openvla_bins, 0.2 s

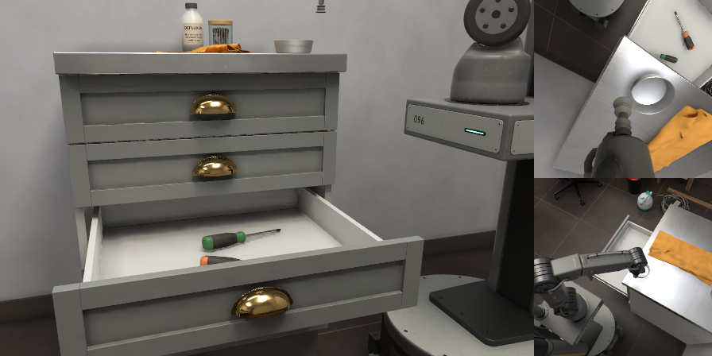R 123 -377 1012, 0 96 27, -45 24 -86, 40. Camera 409, 0 -96 -27

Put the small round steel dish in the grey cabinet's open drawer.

105 135 124 128 150 135 255
